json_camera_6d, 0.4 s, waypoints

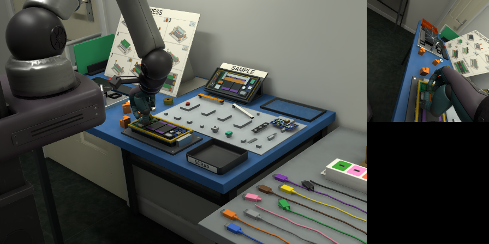R -120 0 1414, 3 89 45, -42 -40 82, 7, tips 17 31 107, 18 63 108, 7 44 74, -10 40 66, -21 39 59. Base. Camera 617, -8 -90 -42
{"arm": {"position": [-0.120, 0.000, 1.414], "rotation": [-0.907, 0.215, -0.363, -0.421, -0.396, 0.816], "gripper": 0.007, "thumb": [0.017, 0.031, 0.107], "index": [0.018, 0.063, 0.108], "middle": [0.007, 0.044, 0.074], "ring": [-0.010, 0.040, 0.066], "little": [-0.021, 0.039, 0.059]}, "base": [0.000, 0.000, 0.000]}

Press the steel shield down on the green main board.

{"arm": {"position": [-0.125, 0.003, 1.410], "rotation": [-0.907, 0.215, -0.363, -0.421, -0.397, 0.816], "gripper": 0.007, "thumb": [0.017, 0.031, 0.106], "index": [0.018, 0.063, 0.108], "middle": [0.007, 0.043, 0.073], "ring": [-0.010, 0.040, 0.065], "little": [-0.021, 0.040, 0.058]}, "base": [0.000, 0.000, 0.000]}
